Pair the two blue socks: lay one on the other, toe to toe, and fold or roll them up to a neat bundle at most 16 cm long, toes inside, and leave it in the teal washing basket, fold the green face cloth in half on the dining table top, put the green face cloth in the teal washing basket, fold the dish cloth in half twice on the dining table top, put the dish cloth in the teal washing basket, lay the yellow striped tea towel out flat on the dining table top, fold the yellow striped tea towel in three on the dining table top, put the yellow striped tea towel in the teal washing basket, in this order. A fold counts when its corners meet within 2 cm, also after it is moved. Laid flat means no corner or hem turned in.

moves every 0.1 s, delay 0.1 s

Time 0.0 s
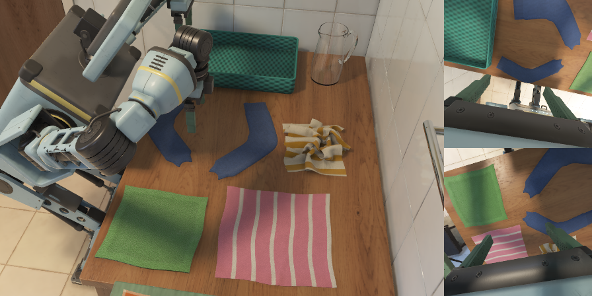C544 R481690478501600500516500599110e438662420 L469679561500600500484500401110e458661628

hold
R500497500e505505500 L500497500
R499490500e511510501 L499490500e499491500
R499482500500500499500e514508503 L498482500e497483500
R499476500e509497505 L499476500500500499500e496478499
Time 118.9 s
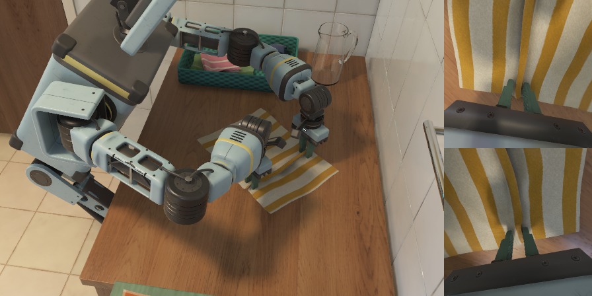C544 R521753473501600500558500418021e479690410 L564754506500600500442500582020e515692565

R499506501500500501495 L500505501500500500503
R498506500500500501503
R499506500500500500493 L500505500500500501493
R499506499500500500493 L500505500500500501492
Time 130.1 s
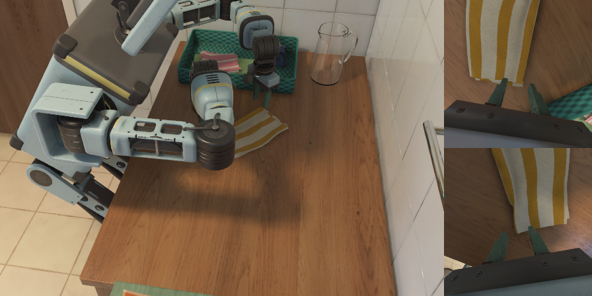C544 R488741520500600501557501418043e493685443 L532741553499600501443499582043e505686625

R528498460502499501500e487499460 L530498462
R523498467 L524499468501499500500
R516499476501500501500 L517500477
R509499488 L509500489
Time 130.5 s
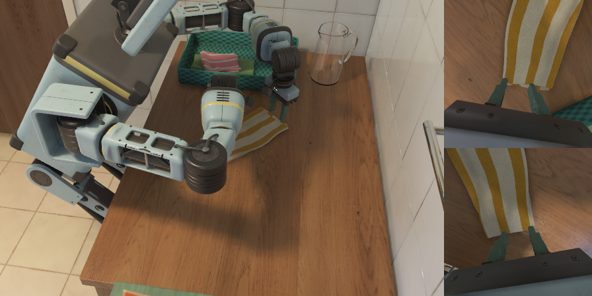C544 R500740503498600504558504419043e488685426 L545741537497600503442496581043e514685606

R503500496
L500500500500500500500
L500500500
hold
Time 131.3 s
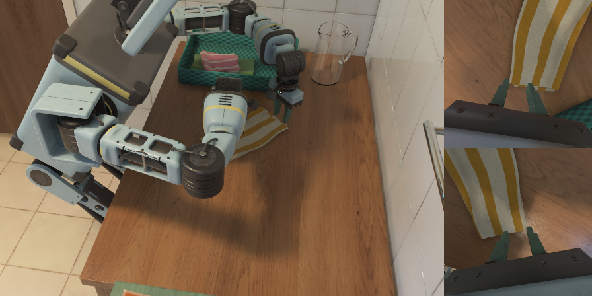C544 R501740501498600503558504418036e488685424 L546741535497600504442495581036e514686604

R479507529499500499485 L473508530498500499485
R477509531498500499500 L470509532498500499500
R477511531498500499493 L471511532499500499493e481502537
R483517523499500499500 L479517524499500499500
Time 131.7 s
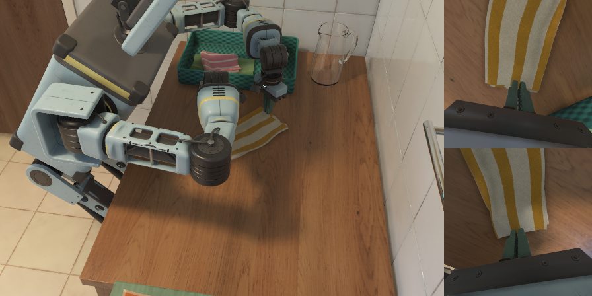C544 R494743512499600502558502418003e492686436 L536744546499600501442499581004e508688620

R490522514 L487521514
R496521506 L494520505
R499516502 L499515502
R500509500 L502508502
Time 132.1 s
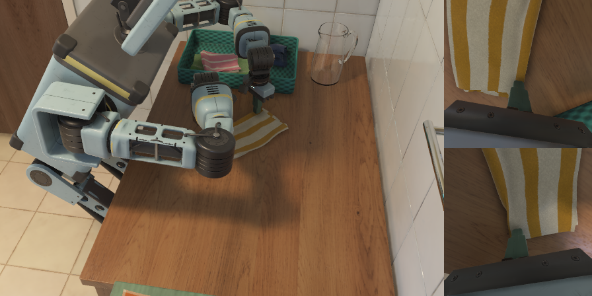C544 R487752521500600500558500418000e493691444 L528752555500600500442500581000e503691628

L504503504
L506501506
L506501507
L506501507
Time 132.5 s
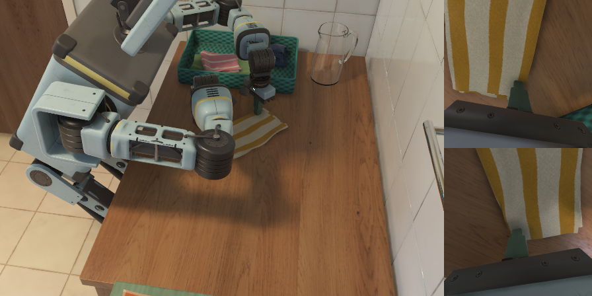C544 R487753521500600500558500418000e493692444 L529754556500600500442500581000e502692629

L505501506
L504501505
hold
hold
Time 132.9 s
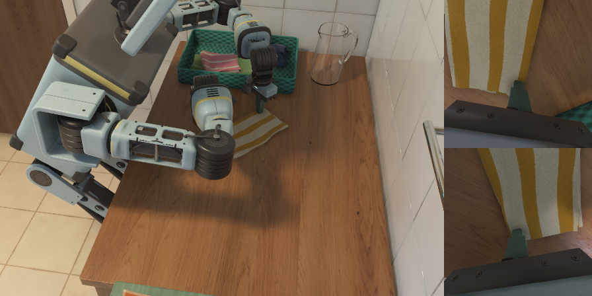C544 R487753521500600500558500418000e493692444 L531754558500600500442500582000e502692630

hold
R500490499 L501490500
R502479496500500500516 L503478497500500500516
R511474484500500501500 L513474483501500501500
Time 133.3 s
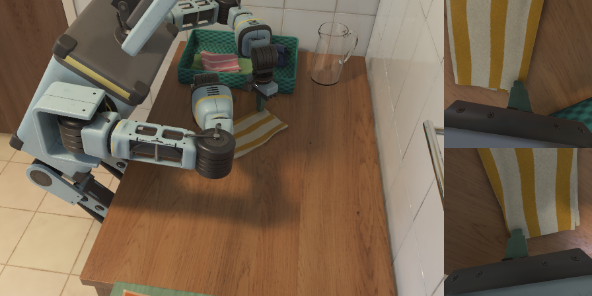C544 R487750521500600500558500418000e493691444 L531751559500600500442500581000e501691630

R520476471501499501534e493483467 L523477469502499501528e523487464
R526483462502499501500 L530483459502499501500
R526489462502499502515 L531489458502500501514
R522494469 L525494465501500501500
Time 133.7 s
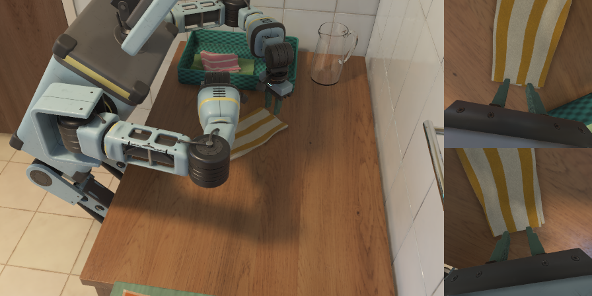C544 R495742510499600502559502419034e491685432 L540742547499600502441498581034e509686617

R516496478501500501500 L518496475501499501500
R508498488 L510498488
L503499496
hold
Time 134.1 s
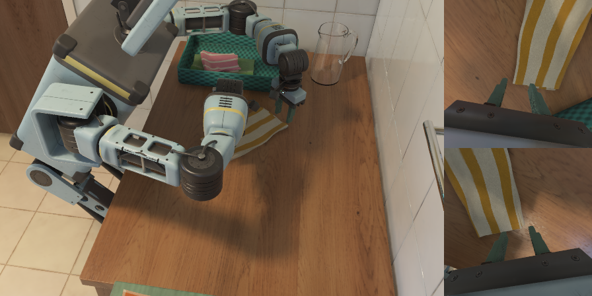C544 R502740499497600504559505419044e487685422 L548740535497600504441495580044e515686602

R500500501
R501501500 L500502501
R502509501500498500500 L500509502500499500500
R503518503500497500500 L499518504500498500500
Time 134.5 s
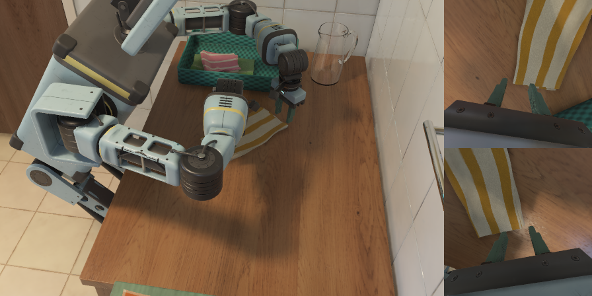C544 R502740499497600503559504419044e487685422 L548741535497600504441495580044e514686602

R504525503500498500500 L498525504500497500500
R503528502500498500500 L499528503e499510502
R501524500 L500524501
R500517500501500500485 L499518501500500500485
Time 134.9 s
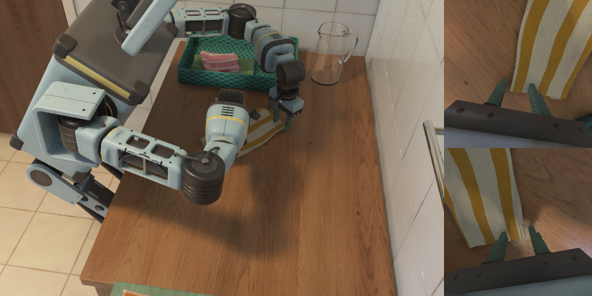C544 R503750500497600503562504422044e487691424 L548751537497600504438495578044e514690603

R498509503 L497509503
R495504505501500501477 L496504505501500501475
R496505505502500502500 L496505506502500502500
R496505504502500502491 L497505505503500502491
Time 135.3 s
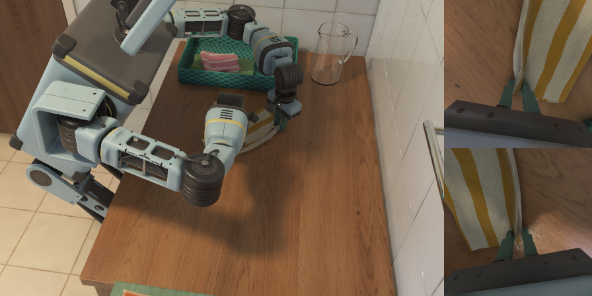C544 R502753502496600505562506422018e487693424 L546754538496600505438494578018e514692604

R495504503503500502500 L498504506503500503500
R495504501503500503494 L499504506503500504494
R494504501503500504494 L500504507504500504494
R493504500503500503495 L500504507504500503500
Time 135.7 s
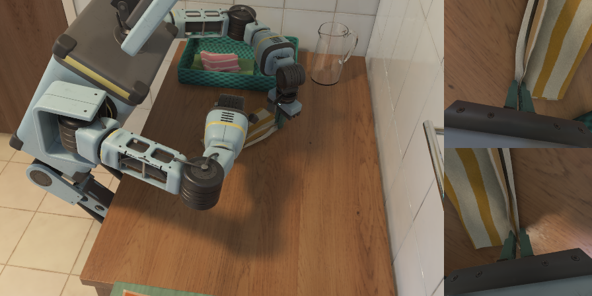C544 R501753503493599510562512422009e486695423 L546754540492599509439488578005e514692603

R495504500502500502495 L501504506503499502500
hold
L501504504501500500490
hold
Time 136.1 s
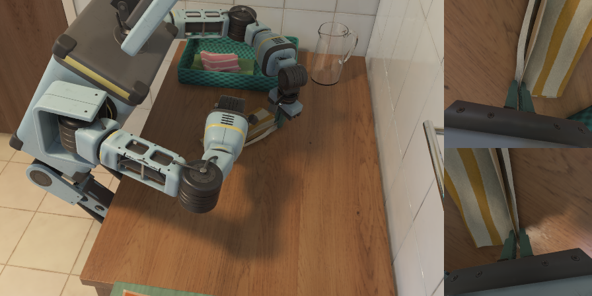C544 R500753503492599513561515422008e485696422 L546754541490599511439485578003e514691602

hold
hold
R499504499498500501500
R501504499497500499510
R503504499496500498508
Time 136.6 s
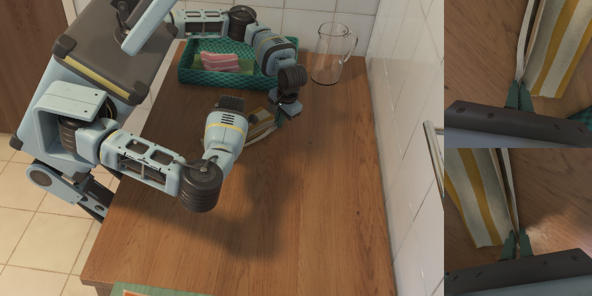C544 R500753503492599512561514422011e486696422 L545754541490599511439485578003e514691602

R507505498496500498508e503495505
R509505498496500498500
R508505498497500498491
R504504498500500500490 L501504501
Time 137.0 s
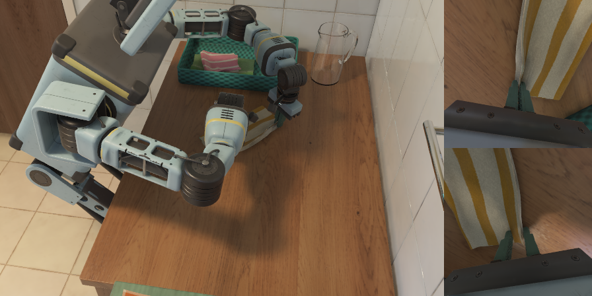C544 R501753503495600507562509422024e487694425 L546754541490599512439485578003e514691602

R498504499503500502490
R493504498504500503495
R491504499504500504493
R494504499
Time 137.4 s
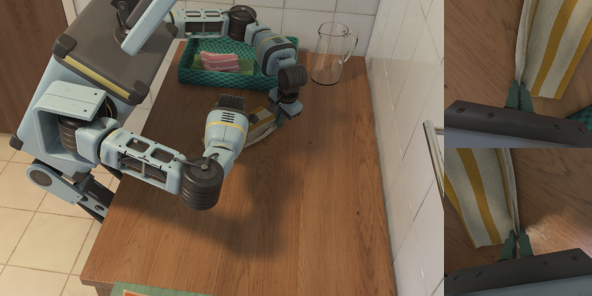C544 R500753503492599512562514422005e486694423 L546754541490599512439484577003e514691602

hold
hold
R497504499
R497504499499500501490
hold
